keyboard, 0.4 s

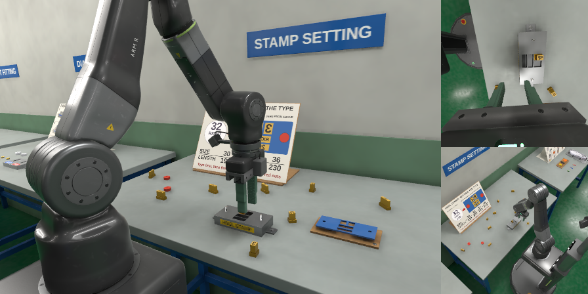R 48 301 640, 0 100 1, 52 0 85, 42. Base. Camera 392, -1 24 97, 100 5 0

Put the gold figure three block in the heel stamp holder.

> d5 f10 s61 q1
